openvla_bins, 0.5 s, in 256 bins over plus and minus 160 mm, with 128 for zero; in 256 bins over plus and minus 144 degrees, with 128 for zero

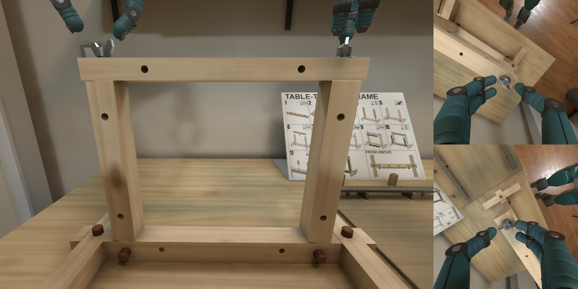R 162 -148 233, 0 97 26, -47 23 -85, 31, tips 0 -24 146, 12 23 146, -12 24 147. L -144 -150 231, 0 96 26, -87 13 -47, 30, tips 0 24 146, 12 -23 147, -12 -23 147. Base. Head 0 15. Camera 266, 0 -96 -26

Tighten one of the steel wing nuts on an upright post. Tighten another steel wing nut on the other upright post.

126 129 129 128 76 114 62 128 128 128 128 128 128 128 128 128 129 130 128 128 97 119 63 128 128 128 128 128 128 128 128 128 128 128 128 128 128
